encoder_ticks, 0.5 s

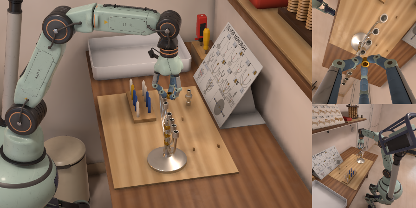R joints 23 8 74 5 87 -18, 440 -166 278, 0 0 -100, 100 -9 0, 17, tips 0 -13 146, 15 9 146, -15 9 146. Torso joints 143. Base. Camera 27 -1601 1201, 21 81 -54, 97 -25 0
2309,2141,2893,2102,3036,1846,17,0,-13,146,15,9,146,-15,9,146,143,0,0,2048

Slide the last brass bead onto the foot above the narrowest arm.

2344,2141,2946,2104,2985,1808,2,0,-3,141,0,1,137,1,0,137,143,0,0,2048
